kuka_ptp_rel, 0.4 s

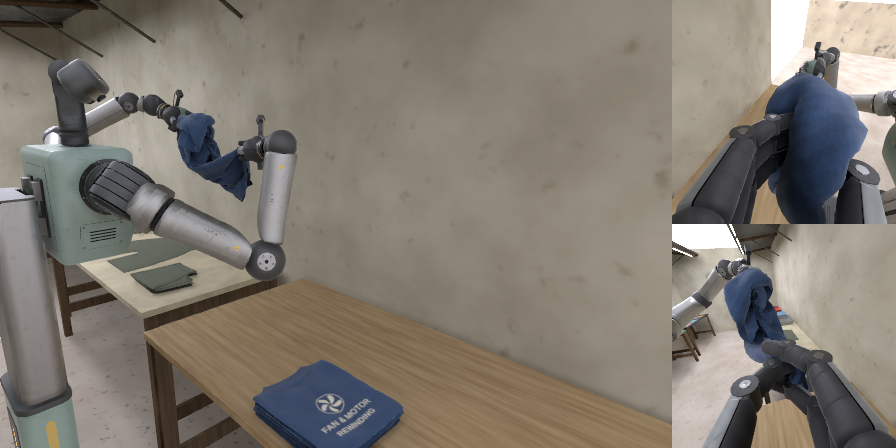R joints 48 33 10 121 -84 19 173, 482 -112 707, 23 97 -10, 97 -23 0, 0, tips 0 6 142, 23 -14 139, 0 18 151, -23 -14 139. L joints 137 76 -103 113 -33 49 -169, 478 173 769, 22 -91 -34, -97 -24 0, 11, tips 0 31 144, 23 5 144, 0 2 145, -23 6 143. Torso joints 927. Base. Camera -273 -1211 804, 71 67 -24, 69 -73 1

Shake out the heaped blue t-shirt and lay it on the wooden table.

R: PTP_REL {A1 -0.04, A2 0.10, A3 0.01, A4 0.07, A5 0.10, A6 0.08, A7 0.05}
L: PTP_REL {A1 0.03, A2 0.02, A3 0.03, A4 0.06, A5 -0.01, A6 -0.03, A7 0.05}
L: GRIP(0.0)
